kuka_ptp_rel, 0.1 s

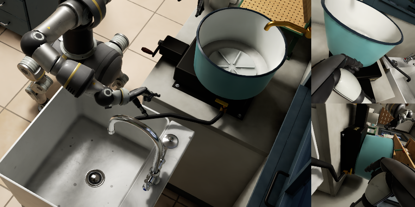R joints 31 111 -20 103 16 36 12, 660 -401 476, 88 7 -48, -2 99 11, 61, tips 13 -11 103, 13 89 104, 5 37 63, -8 34 56, -18 33 50. L joints 91 42 -27 126 86 -85 98, 578 60 568, -21 -84 -50, -94 3 35, 81, tips 13 10 103, 18 -89 104, 3 -89 105, -11 -90 102, -24 -88 86. Torso joints 137. Camera 992 -1266 1896, -19 52 -84, 88 47 9

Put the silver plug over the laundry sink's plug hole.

R: PTP_REL {A1 -4.42, A2 0.45, A3 3.72, A4 -1.16, A5 -0.67, A6 -0.61, A7 1.47}
R: GRIP(58.2)
R: SET_thumb({thumb_x 0.2, thumb_y 2.7, thumb_z 0.9})
R: SET_index({index_x -0.7, index_y -3.2, index_z 0.6})
L: PTP_REL {A1 -0.04, A2 -0.01, A3 -0.02, A4 -0.10, A5 -0.02, A6 0.03, A7 -0.09}
